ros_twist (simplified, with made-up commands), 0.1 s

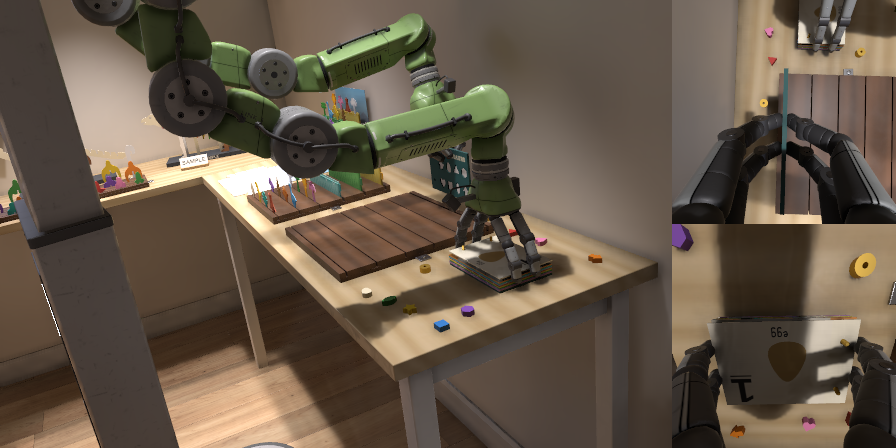R 503 -306 4, -2 0 -100, 14 99 0, 126, tips 19 -79 143, 18 81 142, -18 81 142, -18 -80 143. L 625 -60 131, -4 -34 -94, -99 14 -1, 0, tips 18 8 146, 18 -7 147, -18 -7 146, -18 8 146. Base. Camera -173 -1024 454, 44 83 -34, 85 -51 -16

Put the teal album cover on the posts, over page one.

right_twist: {linear: {x: -0.001, y: -0.004, z: -0.006}, angular: {x: 0.00, y: 0.00, z: 0.00}}
right_gripper: {position: 0.126}
right_thumb: {thumb_x: 0.000, thumb_y: 0.000, thumb_z: 0.000}
right_index: {index_x: 0.000, index_y: 0.000, index_z: 0.000}
right_middle: {middle_x: 0.000, middle_y: 0.000, middle_z: 0.000}
right_ring: {ring_x: 0.000, ring_y: 0.000, ring_z: 0.000}
left_twist: {linear: {x: -0.004, y: 0.004, z: 0.113}, angular: {x: 0.00, y: 0.00, z: 0.00}}
left_gripper: {position: 0.000}
left_thumb: {thumb_x: 0.000, thumb_y: 0.000, thumb_z: 0.000}
left_index: {index_x: 0.000, index_y: 0.000, index_z: 0.000}
left_middle: {middle_x: 0.000, middle_y: 0.000, middle_z: 0.000}
left_ring: {ring_x: 0.000, ring_y: 0.000, ring_z: 0.000}
cmd_vel: {linear: {x: 0.000, y: 0.000}, angular: {z: 0.00}}
